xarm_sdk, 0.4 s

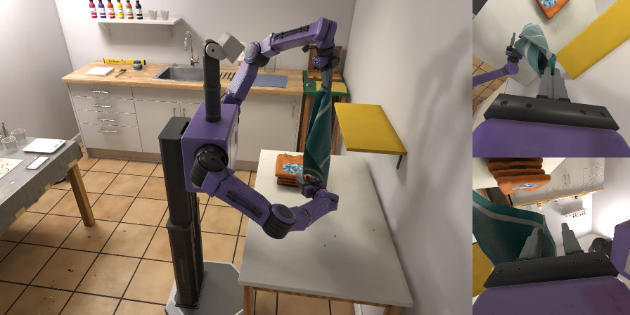R 438 87 224, -41 90 -18, -91 -41 0, 41. L 487 143 666, 21 18 -96, 74 62 27, 5. Base. Camera 281 -1140 1094, -10 84 -53, 99 12 0
right.set_servo_cartesian([437.8, 87.2, 223.8, -179.9, 79.8, -65.5])
right.set_gripper_position(367)
left.set_servo_cartesian([486.7, 143.1, 666.2, 164.0, 0.0, 129.9])
left.set_gripper_position(41)
base.move(0.0, 0.0, 0.0)

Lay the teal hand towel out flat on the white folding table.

right.set_servo_cartesian([433.7, 92.2, 225.7, -179.9, 79.8, -65.4])
right.set_gripper_position(240)
left.set_servo_cartesian([486.6, 143.0, 666.4, 164.0, 0.0, 130.0])
left.set_gripper_position(0)
